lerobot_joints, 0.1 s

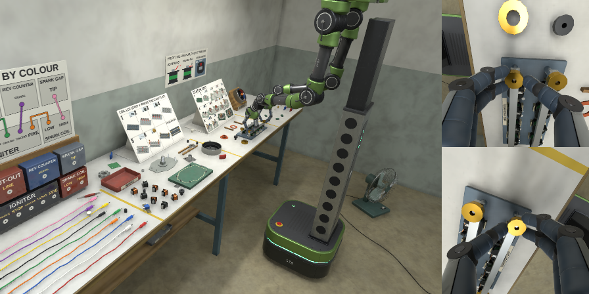R joints -13 -2 77 16 -39 155, 480 -109 63, -2 0 -100, -88 -48 2, 17, tips 0 -18 145, 12 17 146, -12 16 147. L joints -17 -3 79 -17 -39 -154, 473 121 63, -2 0 -100, 100 -1 -2, 17, tips 0 18 145, 12 -17 147, -12 -16 146. Torso joints 844. Base. Camera -369 1946 914, 45 -78 -45, -84 -53 9
{"right_j1.pos": -12.9, "right_j2.pos": -1.7, "right_j3.pos": 77.3, "right_j4.pos": 16.2, "right_j5.pos": -38.6, "right_j6.pos": 155.0, "right_grip.pos": 13, "right_thumb_x.pos": 0.0, "right_thumb_y.pos": -17.6, "right_thumb_z.pos": 145.0, "right_index_x.pos": 11.5, "right_index_y.pos": 16.8, "right_index_z.pos": 146.1, "right_middle_x.pos": -11.5, "right_middle_y.pos": 15.7, "right_middle_z.pos": 146.5, "left_j1.pos": -17.2, "left_j2.pos": -3.2, "left_j3.pos": 78.9, "left_j4.pos": -16.7, "left_j5.pos": -39.0, "left_j6.pos": -154.2, "left_grip.pos": 13, "left_thumb_x.pos": 0.0, "left_thumb_y.pos": 17.9, "left_thumb_z.pos": 145.4, "left_index_x.pos": 11.5, "left_index_y.pos": -16.6, "left_index_z.pos": 146.9, "left_middle_x.pos": -11.5, "left_middle_y.pos": -15.6, "left_middle_z.pos": 146.3, "t1.pos": 843.8, "forward.pos": 0.0, "left.pos": 0.0, "turn_left.pos": 0.0}

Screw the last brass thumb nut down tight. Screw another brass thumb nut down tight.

{"right_j1.pos": -14.5, "right_j2.pos": -2.1, "right_j3.pos": 77.7, "right_j4.pos": 7.2, "right_j5.pos": -36.1, "right_j6.pos": 169.1, "right_grip.pos": 1, "right_thumb_x.pos": 0.0, "right_thumb_y.pos": -9.0, "right_thumb_z.pos": 141.8, "right_index_x.pos": 11.5, "right_index_y.pos": 12.2, "right_index_z.pos": 144.8, "right_middle_x.pos": -11.5, "right_middle_y.pos": 9.1, "right_middle_z.pos": 144.8, "left_j1.pos": -15.8, "left_j2.pos": -3.7, "left_j3.pos": 79.4, "left_j4.pos": -8.1, "left_j5.pos": -35.9, "left_j6.pos": -168.2, "left_grip.pos": 2, "left_thumb_x.pos": 0.0, "left_thumb_y.pos": 8.5, "left_thumb_z.pos": 141.9, "left_index_x.pos": 11.5, "left_index_y.pos": -11.0, "left_index_z.pos": 145.2, "left_middle_x.pos": -11.5, "left_middle_y.pos": -9.2, "left_middle_z.pos": 144.0, "t1.pos": 843.9, "forward.pos": -0.1, "left.pos": -0.1, "turn_left.pos": 0.0}
